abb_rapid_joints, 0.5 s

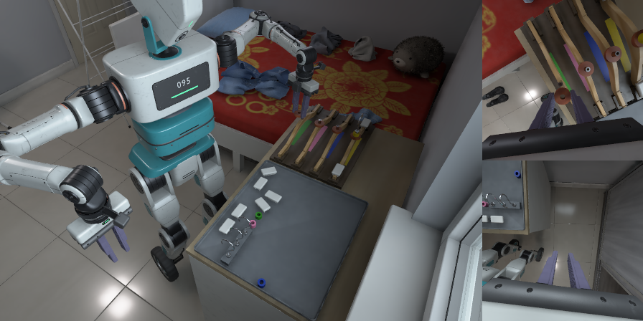R joints 118 77 -110 108 -82 95 -159, 399 -404 1029, 0 0 -100, 17 -99 0, 26. L joints 95 117 -102 127 84 -85 -84, 227 492 921, 0 0 -100, 100 -8 0, 40. Torso joints 396. Base. Camera 934 -447 1772, -54 46 -70, 66 75 -2
T_ROB_R: MoveAbsJ [117.9,76.7,-109.5,107.9,-81.5,95.5,-159.3], vmax, fine, tool0;
T_ROB_R: g_MoveTo 26.1;
T_ROB_L: MoveAbsJ [95.0,116.7,-101.8,126.5,83.9,-85.3,-84.2], vmax, fine, tool0;
T_ROB_L: g_MoveTo 39.6;
Set_torso [395.7];
Set_base [0.0,0.0,0.0];

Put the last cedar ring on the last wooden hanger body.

T_ROB_L: MoveAbsJ [94.7,117.0,-101.5,125.1,84.0,-85.1,-86.0], vmax, fine, tool0;
T_ROB_L: g_MoveTo 0.2;
